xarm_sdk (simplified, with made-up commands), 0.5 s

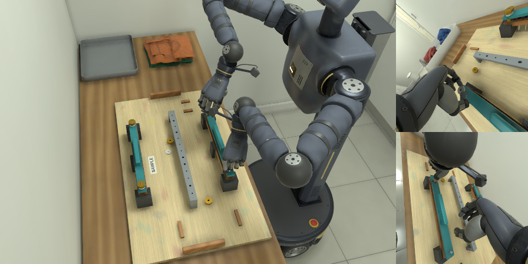R 425 2 200, 5 -8 -100, 71 71 -2, 30, tips 15 24 124, 21 69 125, 4 69 126, -13 70 121, -28 72 109. L 428 207 117, 0 3 -100, -51 -86 -2, 8, tips 18 -31 107, 18 -62 109, 7 -45 63, -10 -42 56, -22 -41 51. Base. Camera 721 911 1143, -16 -65 -75, -97 23 1
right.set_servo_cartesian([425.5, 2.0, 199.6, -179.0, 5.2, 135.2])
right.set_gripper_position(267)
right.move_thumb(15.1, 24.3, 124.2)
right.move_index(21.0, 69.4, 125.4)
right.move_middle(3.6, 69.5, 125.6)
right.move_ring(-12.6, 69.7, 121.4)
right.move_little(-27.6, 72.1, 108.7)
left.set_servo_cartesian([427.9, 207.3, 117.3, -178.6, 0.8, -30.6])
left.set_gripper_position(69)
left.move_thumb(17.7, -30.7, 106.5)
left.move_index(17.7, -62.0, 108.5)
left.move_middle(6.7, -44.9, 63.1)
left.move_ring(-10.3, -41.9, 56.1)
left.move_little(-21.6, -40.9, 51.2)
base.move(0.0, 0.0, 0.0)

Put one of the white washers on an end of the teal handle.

right.set_servo_cartesian([425.4, 2.3, 199.7, -179.0, 5.2, 135.2])
right.set_gripper_position(268)
right.move_thumb(15.2, 24.1, 124.3)
right.move_index(21.0, 69.5, 125.3)
right.move_middle(3.6, 69.4, 125.6)
right.move_ring(-12.6, 69.7, 121.3)
right.move_little(-27.6, 72.2, 108.7)
left.set_servo_cartesian([425.8, 211.8, 116.0, -177.4, 1.8, -30.6])
left.set_gripper_position(0)
left.move_thumb(16.7, -35.7, 104.5)
left.move_index(19.4, -53.6, 104.7)
left.move_middle(6.7, -44.9, 63.0)
left.move_ring(-10.5, -42.1, 55.7)
left.move_little(-21.4, -41.4, 51.2)
